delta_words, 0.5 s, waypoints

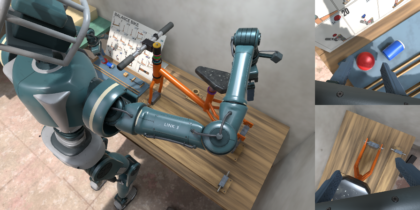R 323 619 523, 31 95 -2, -4 -1 -100, 110. L -360 1049 1121, 25 97 4, 13 0 -99, 56. Base. Camera 1106, 0 82 57, 100 0 0

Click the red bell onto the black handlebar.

R down 1 L right 1 down 33 away 3 B500500500
